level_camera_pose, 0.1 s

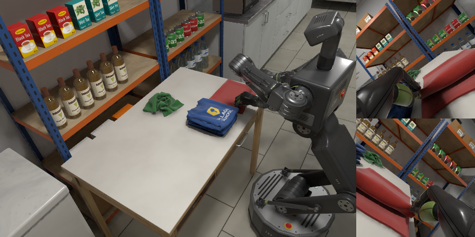R 392 996 1484, -52 77 37, -64 -64 44, 0, tips 12 48 122, 21 44 124, 1 53 128, -13 47 122, -28 49 109. L 255 996 1285, -53 76 37, 63 65 -43, 0, tips 15 -38 124, 21 -54 127, 6 -52 126, -13 -47 121, -28 -49 110. Base. Camera 1872, -6 64 77, 100 10 0
R598749621448577537436436544000t500500500i500500500m500500500r500500500l500500500 L564749571447576537563565457000t500500500i500500500m500500500r500500500l500500500 B500500500

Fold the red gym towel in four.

R598749621448577537437436544000t507528484i497484491m505485492 L564749571448576537563564456000t505465482i497524489m499512494
